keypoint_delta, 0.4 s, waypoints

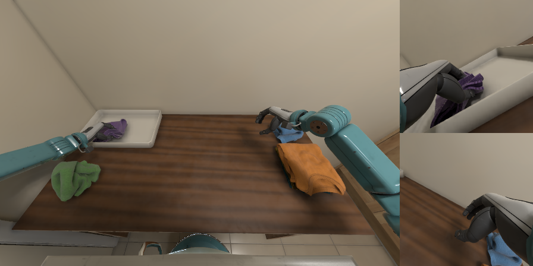R 254 400 388, -34 93 16, 0 -17 99, 41, tips 15 19 124, 21 75 125, 4 75 125. L -443 520 450, 31 86 41, 0 43 -90, 6, tips 16 -36 124, 21 -58 125, 4 -57 124. Base. Head 0 49. Camera 1352, 0 75 66, 100 0 0

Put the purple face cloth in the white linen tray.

R500500500500500505500501496t500500500i500500500m500499500 L499502500500497505500503494t502483493i500511496m500504498 B500500500 E501500
